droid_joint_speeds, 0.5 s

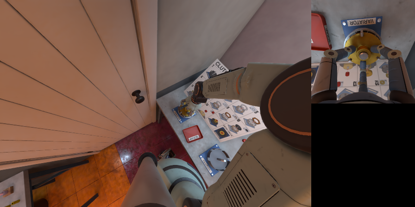R joints -44 33 118 -8 26 3, 301 306 72, 0 0 -100, 66 75 0, 43, tips 0 -29 147, 26 15 147, -26 15 147. Torso joints 312. Base. Camera 2 255 718, 21 29 -93, 81 -59 0

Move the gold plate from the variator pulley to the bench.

[0.00, 0.00, 0.00, 0.00, 0.00, 0.00, 0.86, 0.000, 0.014, -0.003, -0.012, -0.007, -0.003, 0.015, -0.009, -0.004, 0.000, 0.000, 0.000, 0.000]
